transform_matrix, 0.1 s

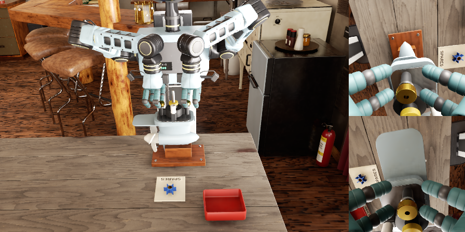R 455 -63 221, 0 0 -100, -99 16 0, 34, tips 18 -25 110, 19 25 110, -19 24 109, -19 -25 109. L 463 66 221, -1 1 -100, 99 -16 -1, 34, tips 19 25 109, 19 -25 109, -19 -25 110, -19 25 110. Base. Camera 1439 32 714, -88 -3 -48, -1 100 -4
right matrix: -0.162 -0.987 -0.001 0.455 -0.987 0.162 0.001 -0.063 -0.001 0.001 -1.000 0.221; gripper: 0.034; thumb: 0.018 -0.025 0.110; index: 0.019 0.025 0.110; middle: -0.019 0.024 0.109; ring: -0.019 -0.025 0.109
left matrix: 0.162 0.987 -0.005 0.463 0.987 -0.162 0.005 0.066 0.004 -0.006 -1.000 0.221; gripper: 0.034; thumb: 0.019 0.025 0.109; index: 0.019 -0.025 0.109; middle: -0.019 -0.025 0.110; ring: -0.019 0.025 0.110
base: 0.000 0.000 0.000

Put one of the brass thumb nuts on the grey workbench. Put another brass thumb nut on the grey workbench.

right gripper: 0.033; thumb: 0.018 -0.023 0.110; index: 0.019 0.023 0.110; middle: -0.019 0.022 0.109; ring: -0.019 -0.022 0.109
left matrix: 0.162 0.987 -0.005 0.462 0.987 -0.162 0.005 0.066 0.004 -0.006 -1.000 0.221; gripper: 0.032; thumb: 0.019 0.023 0.109; index: 0.019 -0.023 0.109; middle: -0.019 -0.023 0.109; ring: -0.019 0.023 0.109
